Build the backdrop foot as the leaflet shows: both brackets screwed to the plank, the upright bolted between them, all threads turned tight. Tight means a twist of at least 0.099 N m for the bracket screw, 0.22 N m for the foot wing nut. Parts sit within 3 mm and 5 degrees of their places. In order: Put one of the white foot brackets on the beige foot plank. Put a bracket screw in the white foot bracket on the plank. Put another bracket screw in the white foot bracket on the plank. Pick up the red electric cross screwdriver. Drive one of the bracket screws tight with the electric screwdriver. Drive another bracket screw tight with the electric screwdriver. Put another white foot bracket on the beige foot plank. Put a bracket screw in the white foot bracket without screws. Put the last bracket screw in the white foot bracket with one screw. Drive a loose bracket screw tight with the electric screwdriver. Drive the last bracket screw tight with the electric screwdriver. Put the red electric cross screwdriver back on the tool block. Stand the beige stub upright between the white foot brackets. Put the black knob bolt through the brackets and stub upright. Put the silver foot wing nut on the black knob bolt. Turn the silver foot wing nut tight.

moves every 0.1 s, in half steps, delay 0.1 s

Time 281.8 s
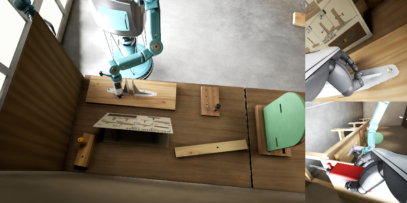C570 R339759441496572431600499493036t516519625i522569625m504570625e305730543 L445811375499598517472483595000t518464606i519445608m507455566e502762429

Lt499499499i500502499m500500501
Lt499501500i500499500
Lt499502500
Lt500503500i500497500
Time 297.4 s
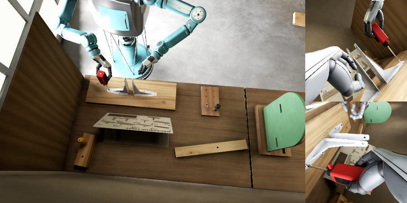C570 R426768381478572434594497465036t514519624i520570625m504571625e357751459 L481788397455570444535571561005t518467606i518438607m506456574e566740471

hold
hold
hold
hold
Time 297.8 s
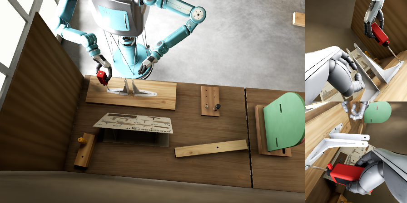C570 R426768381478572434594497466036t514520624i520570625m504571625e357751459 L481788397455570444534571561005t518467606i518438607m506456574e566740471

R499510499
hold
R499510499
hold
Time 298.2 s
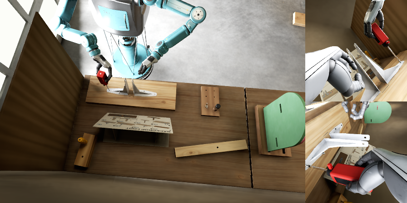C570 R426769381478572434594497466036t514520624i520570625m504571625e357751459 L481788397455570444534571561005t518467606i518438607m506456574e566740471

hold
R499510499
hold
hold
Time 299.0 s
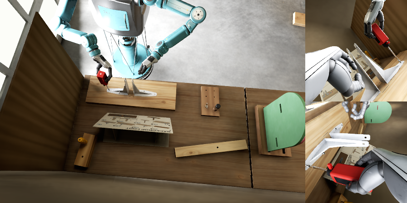C570 R426769381478572434594497466036t514520624i520570625m504571625e357751459 L481788397455570444534571561005t518467606i518438607m506456574e566740471

hold
hold
hold
R499510499
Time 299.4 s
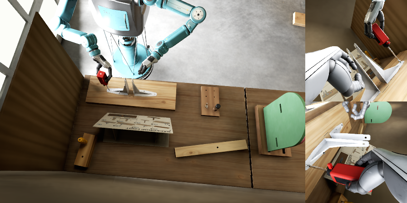C570 R426769381478572434594498466036t515520624i521570625m504571625e357751459 L481788397455570444534571561005t518467606i518438607m506456574e566740471

hold
hold
hold
hold
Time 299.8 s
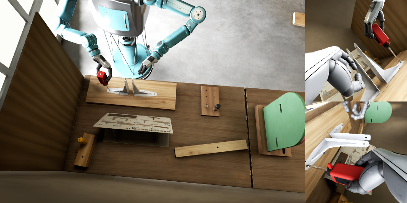C570 R426769381478572434594498465036t515520624i521570625m504571625e357752459 L481788397455570444534571561005t518467606i518438607m506456574e566740471

hold
hold
hold
R499508499
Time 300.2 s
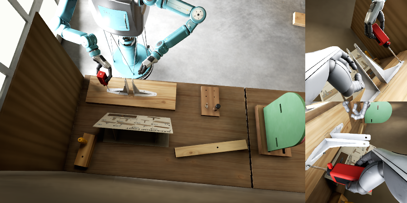C570 R426770381478572434594498465036t515520624i521570625m504571625e357752459 L481788397455570444534571561005t518467606i518438607m506456574e566740471

hold
hold
R500508500
hold
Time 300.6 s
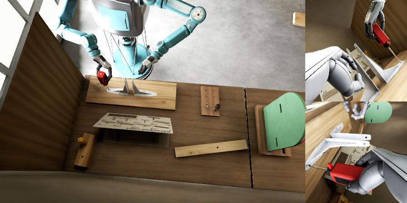C570 R426770381478572434594498465036t515520624i521570625m504571625e357752459 L481788397455570444534571561005t518467606i518438607m506456574e566740471

hold
R499508499
hold
R499508499
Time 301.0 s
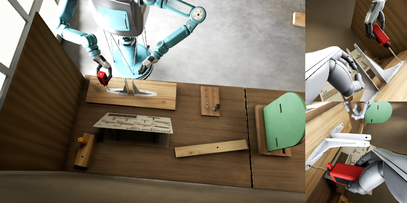C570 R426770381478572434594498465036t515520624i521570625m504571625e357752459 L481788397455570444534571561005t518467606i518438607m506456574e566740471

hold
R500508500
hold
R500508500
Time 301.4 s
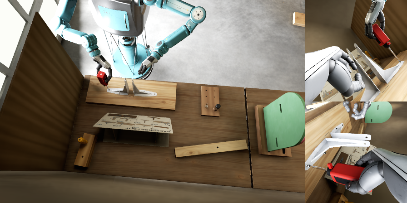C570 R426770381478572434594498465036t515520624i521570625m504571625e357752459 L481788397455570444534571561005t518467606i518438607m506456574e566740471

hold
hold
R499508499
hold
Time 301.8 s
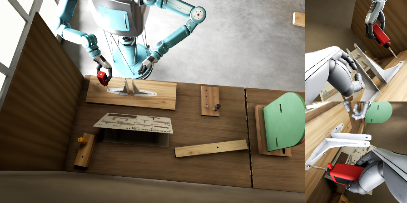C570 R426770381478572434594498465036t515520624i521570625m504571625e357752459 L481788397455570444534571561005t518467606i518438607m506456574e566740471

hold
R500508500
hold
R500508500
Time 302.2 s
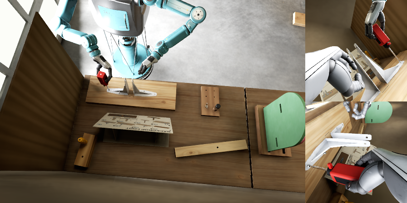C570 R426770381478572434594498465036t515520624i521570625m504571625e357752459 L481788397455570444534571561005t518467606i518438607m506456574e566740471

hold
hold
R499508499
hold
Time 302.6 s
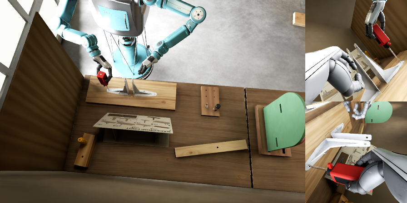C570 R426771381478572434594498465036t515520624i521570625m504571625e357752459 L481788397455570444534571561005t518467606i518438607m506456574e566740471

hold
R500508500
hold
R500508500
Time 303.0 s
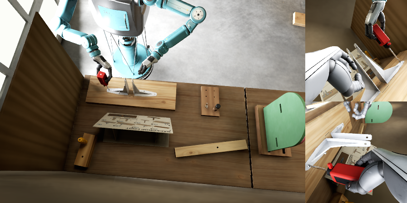C570 R426771381478572434594498465036t515520624i521570625m504571625e357752459 L481788397455570444534571561005t518467606i518438607m506456574e566740471

hold
hold
R499508499
hold
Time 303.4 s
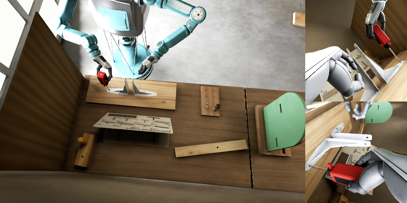C570 R426771381478572434594498465036t515520624i521570625m504571625e357752459 L481788397455570444534571561005t518467606i518438607m506456574e566740471

hold
R500508500
hold
R500508500
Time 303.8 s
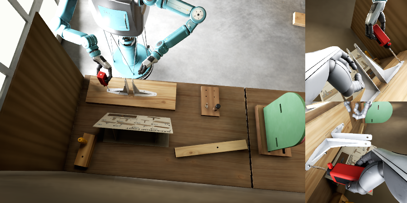C570 R426771381478572434594498465036t515520624i521570625m504571625e357752459 L481788397455570444534571561005t518467606i518438607m506456574e566740471

hold
hold
hold
R499508499
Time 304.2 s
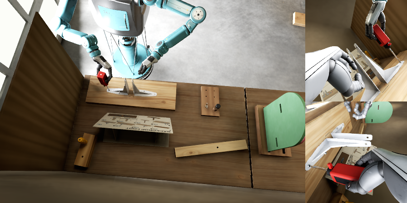C570 R426771381478572434594498465036t515520624i521570625m504571625e357753459 L481788397455570444534571561005t518467606i518438607m506456574e566740471

hold
hold
R501508499
hold
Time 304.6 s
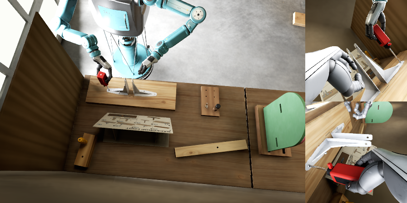C570 R426771381478572434594498465036t515520624i521570625m504571625e357753459 L481788397455570444534571561005t518467606i518438607m506456574e566740471

R500508500
hold
R499508499
hold
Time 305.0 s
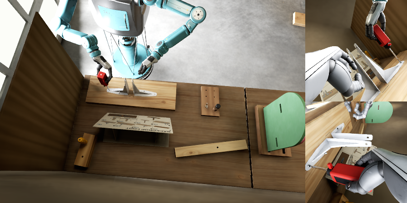C570 R426772381478572434594498465036t515520624i521570625m504571625e357753459 L481788397455570444535571561005t518467606i518438607m506456574e566740471

hold
R500508500
hold
hold
